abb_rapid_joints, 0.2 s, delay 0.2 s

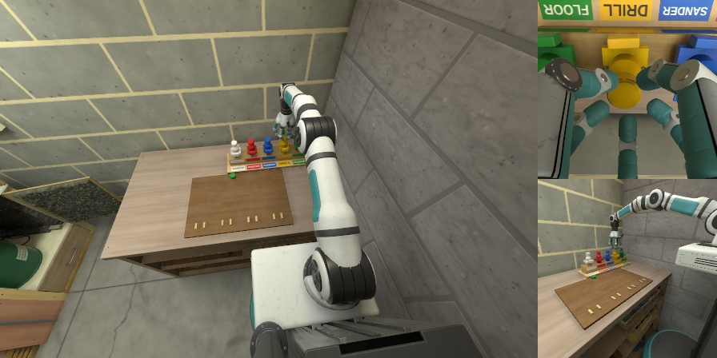R joints 0 63 45 0 73 -38, 789 -4 196, -1 0 -100, 79 61 -1, 37, tips 0 -26 146, 25 -9 146, 16 21 146, -15 21 146, -25 -7 146. Torso joints 760. Base. Head -7 54. Camera 17 178 876, 58 -7 -81, -12 -99 0
MoveAbsJ [0.3,62.7,44.9,0.0,73.0,-38.0], vmax, fine, tool0;
g_MoveTo 36.6;
Set_thumb [0.0,-26.3,145.8];
Set_index [25.5,-8.7,145.9];
Set_middle [16.4,21.0,146.4];
Set_ring [-14.9,21.2,145.8];
Set_little [-24.8,-7.2,145.8];
Set_torso [760.0];
Set_base [0.0,0.0,0.0];
Set_head [-6.9,54.3];

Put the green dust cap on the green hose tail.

MoveAbsJ [-5.8,53.7,57.1,-0.3,68.8,-23.4], vmax, fine, tool0;
g_MoveTo 38.6;
Set_thumb [0.0,-27.6,146.2];
Set_index [26.9,-8.7,146.2];
Set_middle [16.8,21.9,146.8];
Set_ring [-15.6,21.5,146.1];
Set_little [-26.6,-8.6,146.2];
